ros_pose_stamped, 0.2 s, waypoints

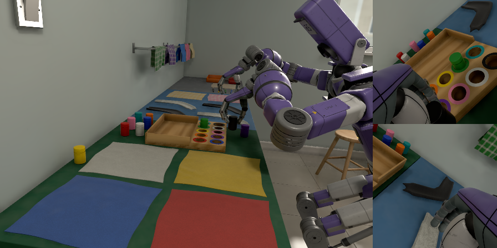R 580 -240 142, 0 0 -100, 99 10 0, 50, tips 15 14 124, 21 79 126, 4 79 125, -12 80 122. L 510 121 100, 0 0 -100, -100 6 0, 27, tips 15 -26 124, 21 -69 125, 4 -68 125, -12 -64 122. Base. Camera 420 1154 385, 25 -92 -29, -96 -27 6
right_pose: {position: {x: 0.5798, y: -0.2399, z: 0.1423}, orientation: {x: 0.670, y: 0.742, z: 0.000, w: 0.001}}
right_gripper: {position: 0.0499}
right_thumb: {thumb_x: 0.0150, thumb_y: 0.0140, thumb_z: 0.1240}
right_index: {index_x: 0.0210, index_y: 0.0788, index_z: 0.1255}
right_middle: {middle_x: 0.0041, middle_y: 0.0791, middle_z: 0.1254}
right_ring: {ring_x: -0.0125, ring_y: 0.0799, ring_z: 0.1218}
left_pose: {position: {x: 0.5096, y: 0.1207, z: 0.1004}, orientation: {x: 0.687, y: -0.727, z: 0.000, w: 0.001}}
left_gripper: {position: 0.0273}
left_thumb: {thumb_x: 0.0154, thumb_y: -0.0262, thumb_z: 0.1239}
left_index: {index_x: 0.0208, index_y: -0.0694, index_z: 0.1255}
left_middle: {middle_x: 0.0038, middle_y: -0.0676, middle_z: 0.1247}
left_ring: {ring_x: -0.0123, ring_y: -0.0640, ring_z: 0.1217}
base: {forward: 0.0000, left: 0.0000, turn_left: 0.000}

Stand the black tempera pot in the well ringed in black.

right_pose: {position: {x: 0.5797, y: -0.2398, z: 0.1424}, orientation: {x: 0.670, y: 0.742, z: 0.001, w: 0.001}}
right_gripper: {position: 0.0494}
right_thumb: {thumb_x: 0.0150, thumb_y: 0.0141, thumb_z: 0.1240}
right_index: {index_x: 0.0209, index_y: 0.0790, index_z: 0.1255}
right_middle: {middle_x: 0.0041, middle_y: 0.0792, middle_z: 0.1254}
right_ring: {ring_x: -0.0124, ring_y: 0.0795, ring_z: 0.1218}
left_pose: {position: {x: 0.5291, y: 0.0790, z: 0.1004}, orientation: {x: 0.671, y: -0.742, z: 0.000, w: 0.001}}
left_gripper: {position: 0.0127}
left_thumb: {thumb_x: 0.0164, thumb_y: -0.0340, thumb_z: 0.1220}
left_index: {index_x: 0.0208, index_y: -0.0623, index_z: 0.1235}
left_middle: {middle_x: 0.0038, middle_y: -0.0666, middle_z: 0.1247}
left_ring: {ring_x: -0.0123, ring_y: -0.0644, ring_z: 0.1217}
